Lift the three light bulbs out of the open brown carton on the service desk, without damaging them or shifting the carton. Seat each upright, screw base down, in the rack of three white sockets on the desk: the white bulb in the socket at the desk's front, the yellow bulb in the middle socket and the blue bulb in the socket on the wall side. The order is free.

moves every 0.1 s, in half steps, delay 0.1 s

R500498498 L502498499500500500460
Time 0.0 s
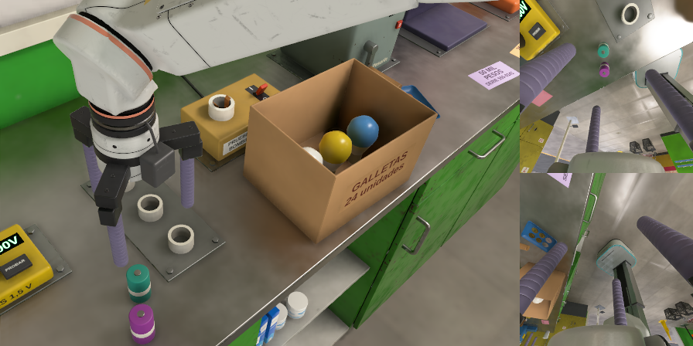C546 R676617473500600500591500541116e661526379 L474632354500600500591500542116e556522325

L509498504500500500460
L519496515500500500460
L538494532500502500473
L558492551
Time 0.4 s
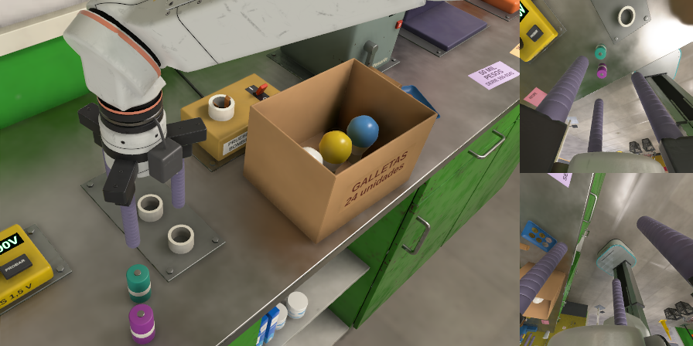C546 R676617473500600500591500541116e661526379 L478632358500600500591500541070e560522326

L571490563500504500500e550504522
L578490568500506500500e554506523
L580492569500508500500e551506519
L578492568500510498500e540504512
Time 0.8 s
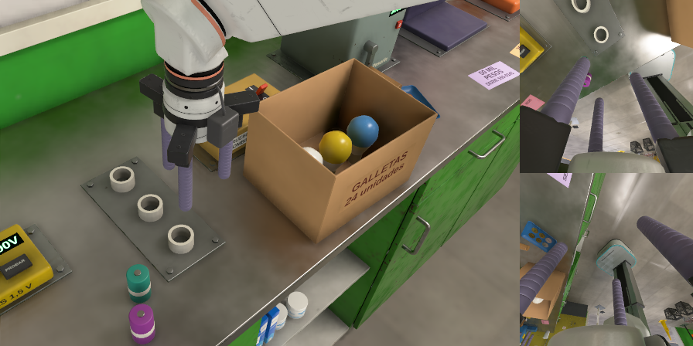C546 R676617473500600500591500541116e661526379 L495630373499600500593501537070e572523329

R501498496 L578492568500510498500e525498500
L578492570502510499500e509494490
L578492570502510499500e502496492
L578494570500510498500e497498497
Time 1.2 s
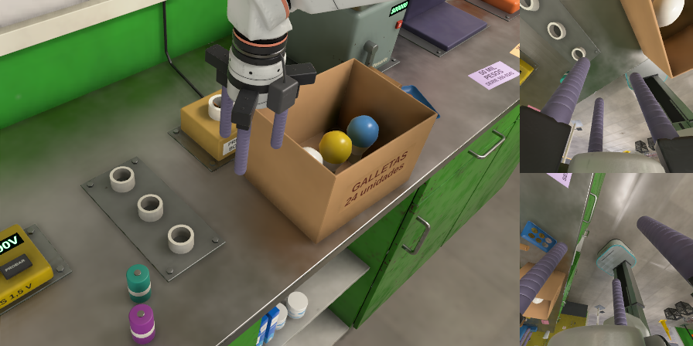C546 R676617473500600500591500541116e661526379 L512629389500600500595500530070e577522328

L578496570500510500500e489500502
L578496570502510500500e488504505
L578498568502510499500e487508513
L578504568500510498500e481514520
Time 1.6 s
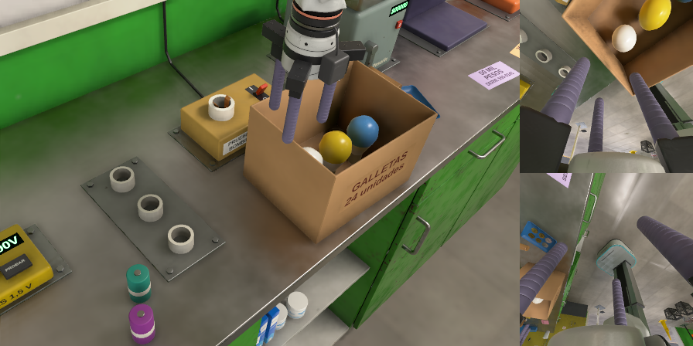C546 R676617473500600500591500541116e661526379 L532628407499600500598501521070e576522328

L576510570500508498500e481520528
L576516568502506499500e481524535
L568528560502506499500e478526538
L553544546e477532542
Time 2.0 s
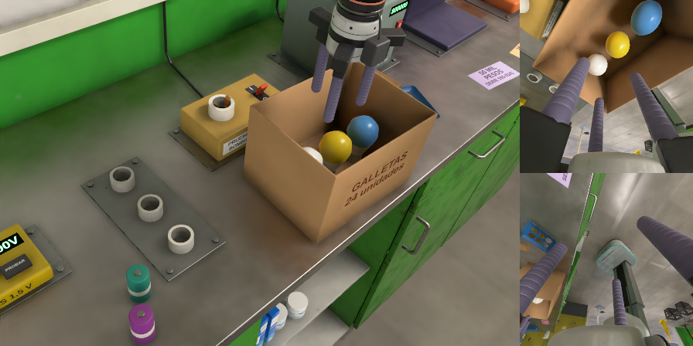C546 R677617473500600500591500541116e661526379 L546632420500600500599500517070e573526335

L531558526e486532540
L510564509e492530535
L500558498
L499544496
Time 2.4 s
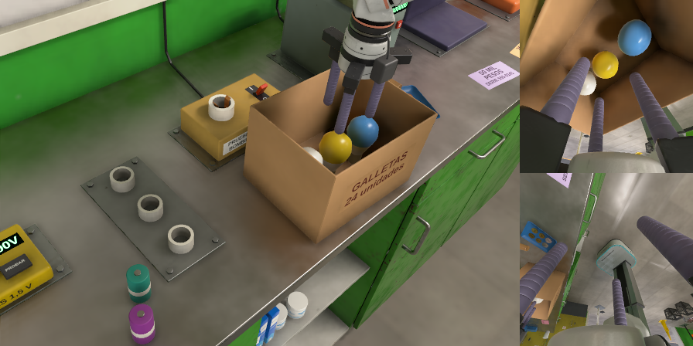C546 R676617473500600500591500541116e661526378 L550646424500600500599500517070e571532341

L499530496
L499518496
L499508498
L499502498
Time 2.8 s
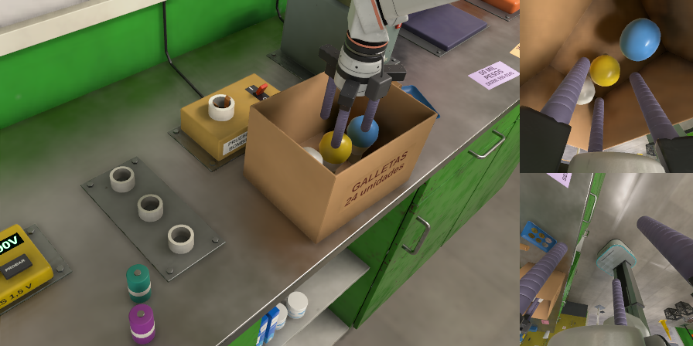C546 R677617473500600500591500541116e661526378 L550651424500600500599500517070e571533343

hold
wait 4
L499496496
hold
hold
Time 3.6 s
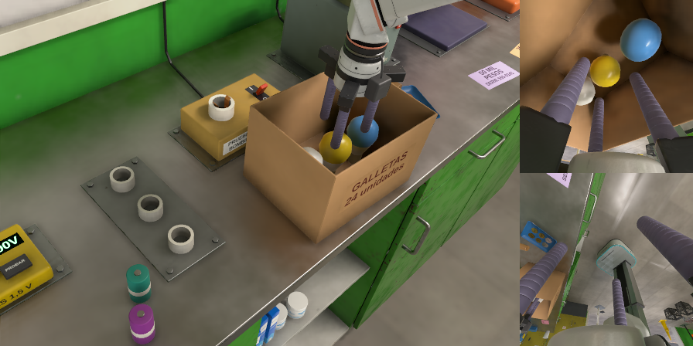C546 R676617473500600500591500541116e661526379 L550651424500600500599500517070e571533343

L499500496
L499512496
L497524495500498500500
L497536497
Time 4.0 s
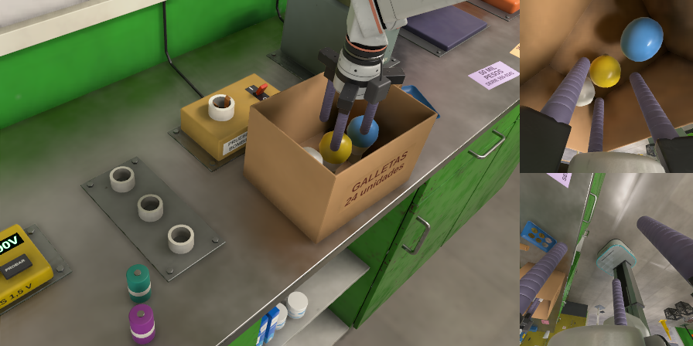C546 R677617473500600500591500541116e661526379 L550654423500600500599500517070e570534344

L497540497500498500500
L499534496
L500524498
L500516498
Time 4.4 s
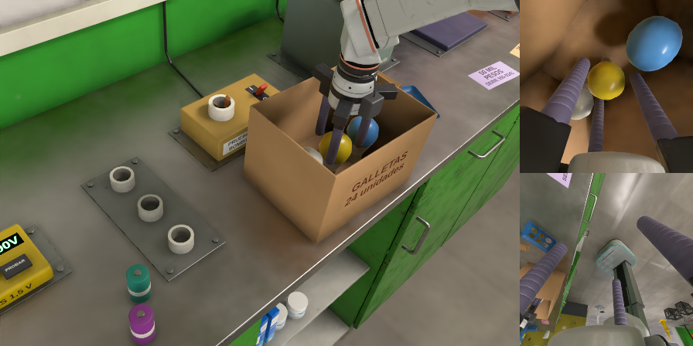C546 R676617473500600500591500541116e661526379 L550661424500600500598500518070e570537347

L499510498
hold
hold
L499498496500500500487
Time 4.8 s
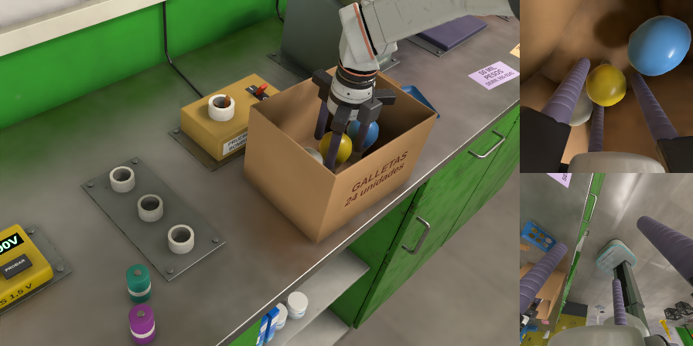C546 R676617473500600500591500541116e661526378 L550663424500600500598500518070e570538348

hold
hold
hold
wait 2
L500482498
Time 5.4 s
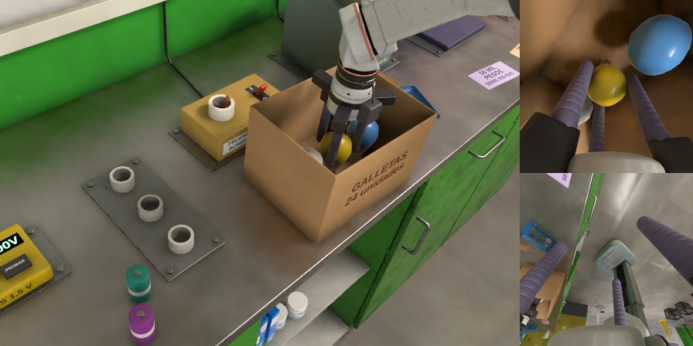C546 R676617473500600500591500541116e661526379 L550663423500600500598500518059e570538348

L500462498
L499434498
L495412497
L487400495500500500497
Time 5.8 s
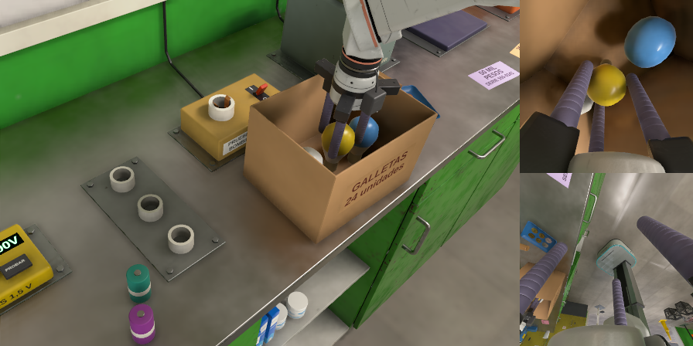C546 R676617473500600500591500541116e661526378 L549653424500600500598500518060e570533342

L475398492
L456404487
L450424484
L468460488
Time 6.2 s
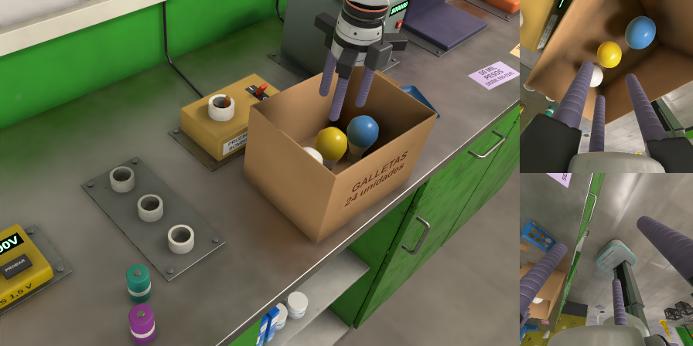C546 R677617473500600500591500541116e661526379 L543631422500600500598500518057e567526334

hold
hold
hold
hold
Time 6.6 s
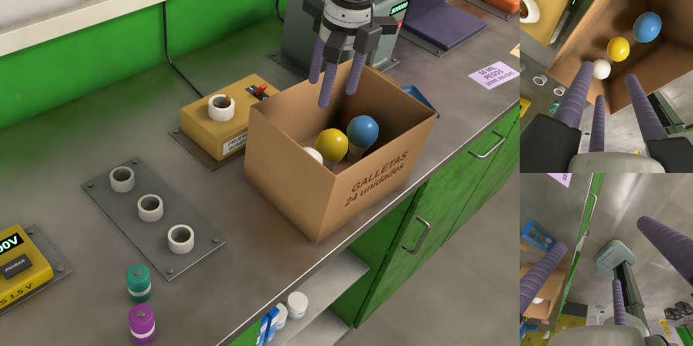C546 R676617473500600500591500541116e661526379 L540629421500600500598500518057e566526334

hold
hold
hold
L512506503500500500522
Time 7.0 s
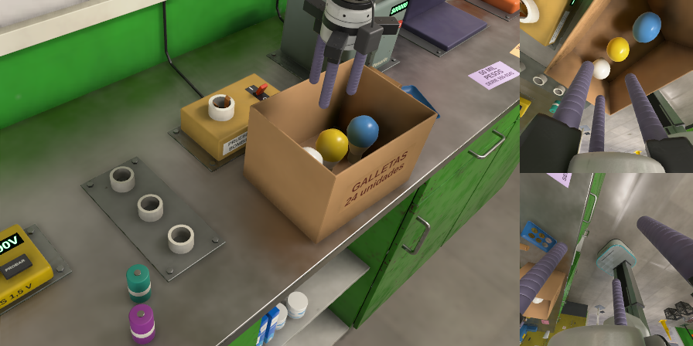C546 R676617473500600500591500541116e661526379 L540629421500600500598500518057e566526334

L525518508
L536536513500502500500
L538552513
L523564508502502500500
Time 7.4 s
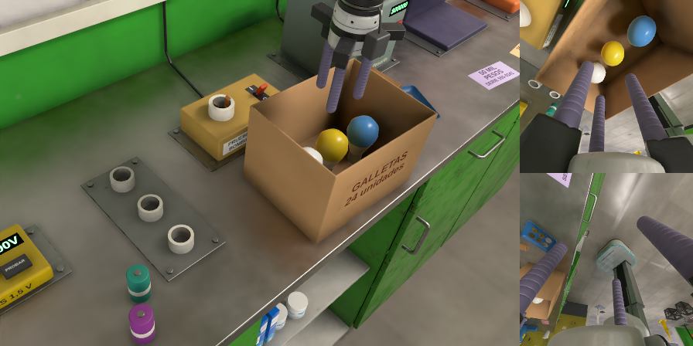C546 R676617473500600500591500541116e661526379 L546635424500600500599500517057e569529338

L506564501
L499552498
L499538496
L501524496
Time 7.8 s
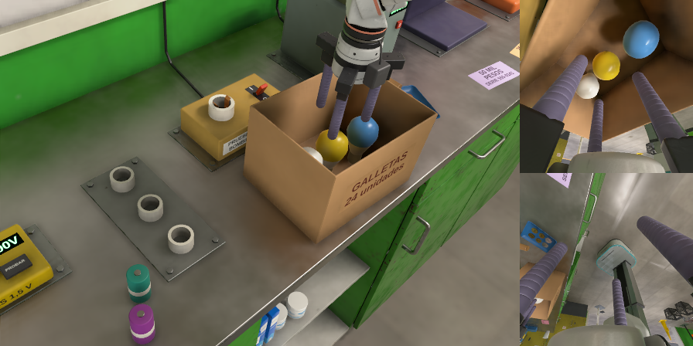C546 R676617473500600500591500541116e661526378 L548648425500600500599500516079e569533342

L501514496
L499504498
hold
L499498498
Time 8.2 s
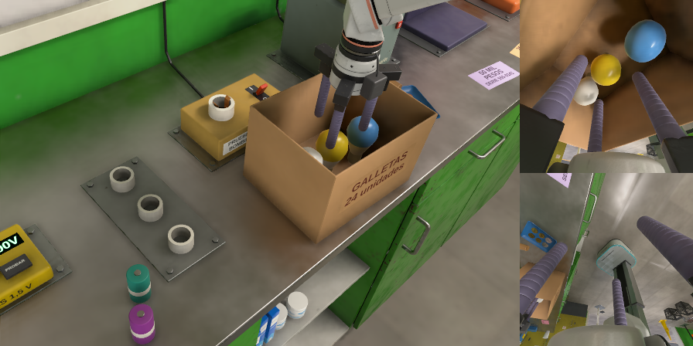C546 R677617473500600500591500541116e661526378 L548651425500600500599500517079e569534343

hold
L499500498
L499510498
L499524498
L499536498
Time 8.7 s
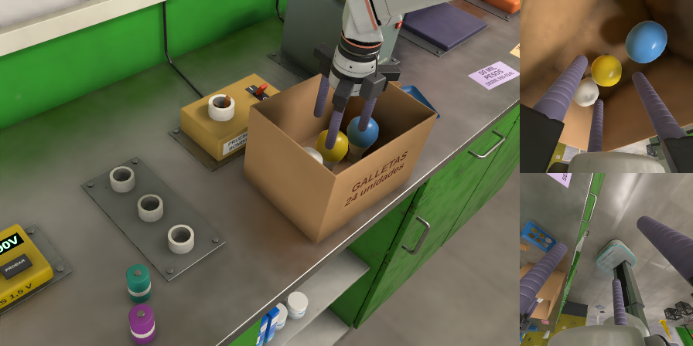C546 R677617473500600500591500541116e661526379 L548653425500600500599500517079e568535344

L499540498
L501534496
L501524496
L499514498500500500500
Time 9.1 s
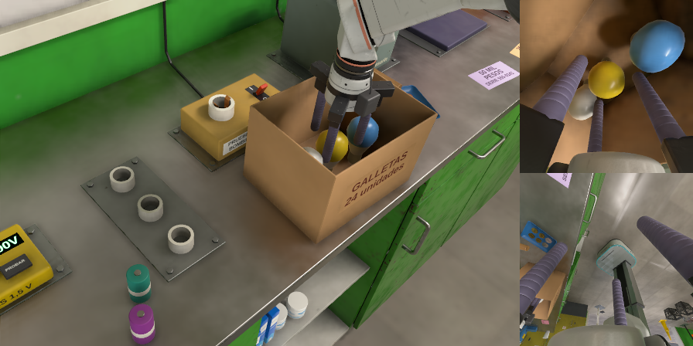C546 R676617473500600500591500541116e661526379 L548661425500600500599500516079e568538347

L499510498
hold
hold
L499498498500500500478
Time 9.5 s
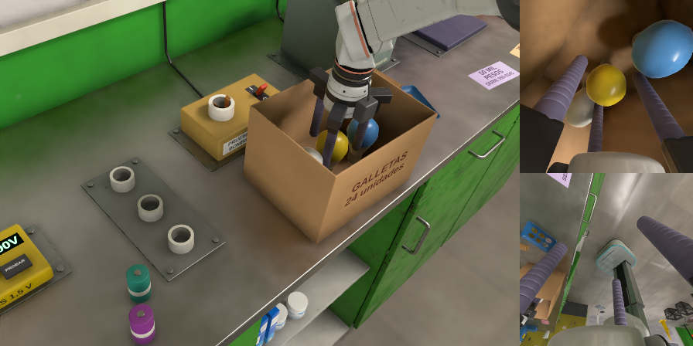C546 R676617473500600500591500541116e661526378 L548663425500600500599500516079e568539348

hold
hold
hold
hold
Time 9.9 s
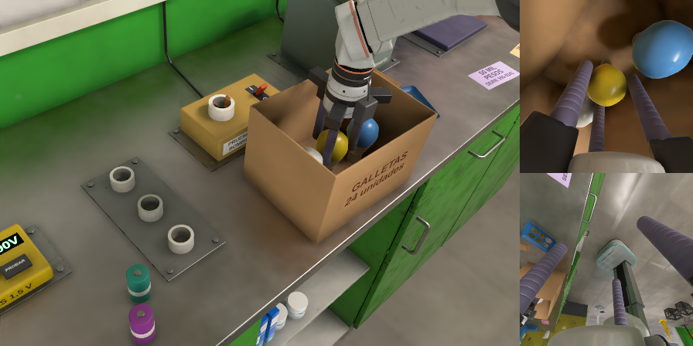C546 R676617473500600500591500541116e661526378 L548663425500600500599500516059e568539348

hold
L500480498
L499460498
L499434496
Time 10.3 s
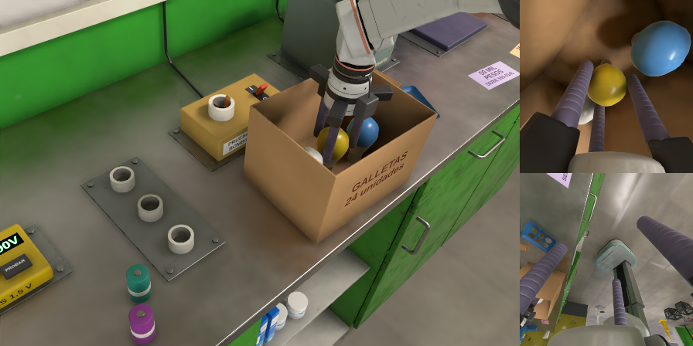C546 R676617473500600500591500541116e661526379 L548659425500600500599500516059e568537347

L497414495
L489400493
L480398491
L462404487
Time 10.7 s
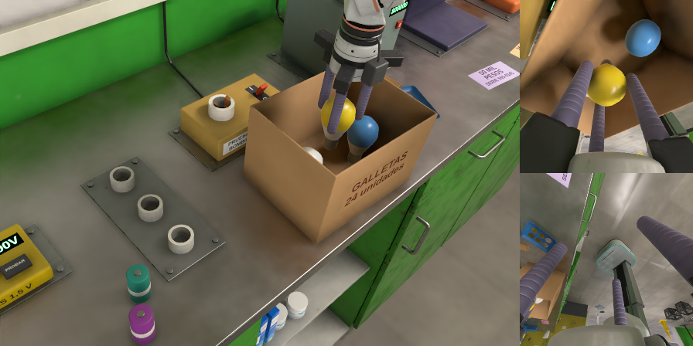C546 R677617473500600500591500541116e661526378 L546638424500600500599500516059e568529338

L445412482
L432420475e472484473
L426426468e469488474
L421436462e463490473
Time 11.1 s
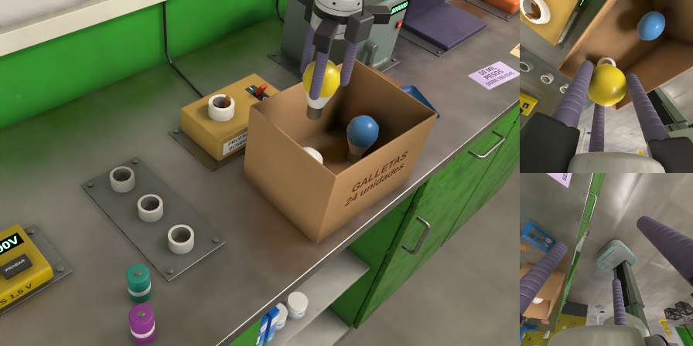C546 R676617473500600500591500541116e661526379 L532620419500600500599500516059e562524330

L415448461
L409472457
L406496457
L405520458500500500500
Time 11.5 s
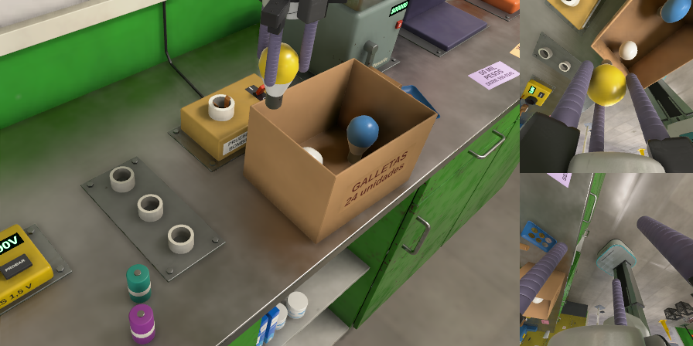C546 R676617473500600500591500541116e661526379 L512614411500600500599500516059e552523324

L410540462
L418554464
L422562467500500502497
L425568469
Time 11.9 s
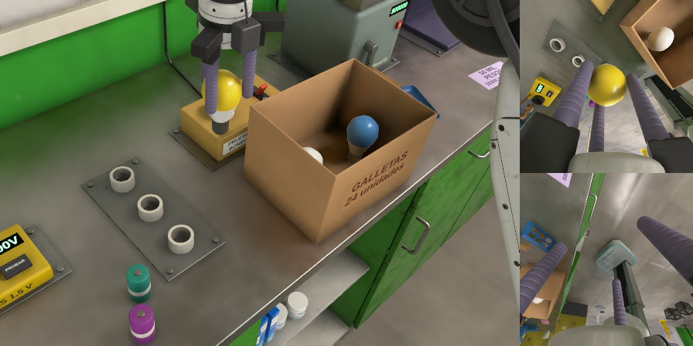C546 R676617473500600500591500541116e661526379 L493626403501600499599499516059e541528323

L428570472
L432572473
L437572472
L448564477
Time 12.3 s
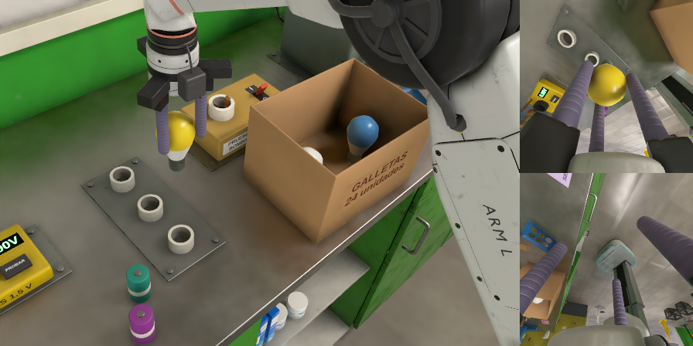C546 R676617473500600500591500541116e661526379 L477642397501600499599499516059e530535325

L459554482
L472540487
L482530491
L491520494
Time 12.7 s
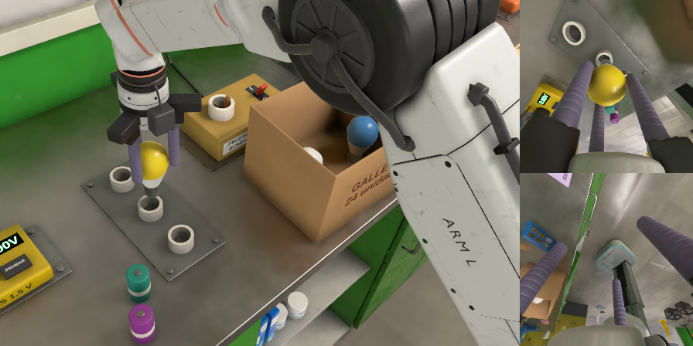C546 R676617473500600500591500541116e661526378 L470652395500600499599500516059e524541327

L497512497
L500504498
hold
hold
